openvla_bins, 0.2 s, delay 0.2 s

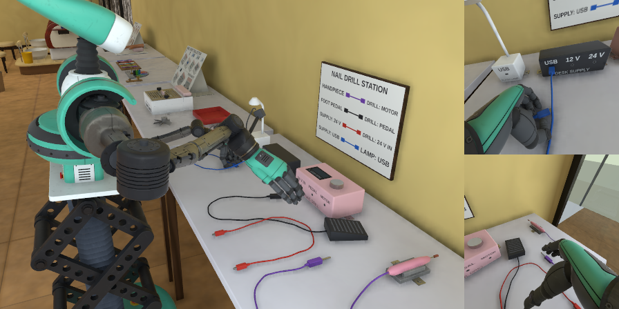R 135 88 1047, 30 70 65, 74 27 -62, 96, tips 15 -12 123, 21 106 124, 4 106 125, -13 107 122, -28 104 102. L 11 49 1565, 30 95 10, -75 30 -59, 11, tips 18 -28 106, 18 -65 108, 6 -43 74, -10 -40 66, -21 -39 59. Base. Camera 686, -1 -91 -41

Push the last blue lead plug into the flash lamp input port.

128 128 128 128 128 128 255 128 128 128 128 128 128 128 128 128 128 128 128 128 128 128 128 128 128 128 128 128 7 128 128 128 129 131 128 128 128 128 128 128 128 128 128 128 128 128 128
